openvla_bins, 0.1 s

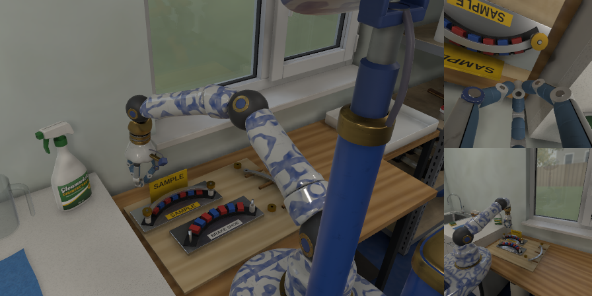R -251 98 1228, -10 82 56, -91 16 -39, 12, tips 0 -14 146, 13 7 146, -11 7 146. Base. Camera 905, 1 -83 -55

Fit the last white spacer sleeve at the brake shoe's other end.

143 136 116 129 129 129 0 128 128 128 128 128 128 128 128 128 128 128 128
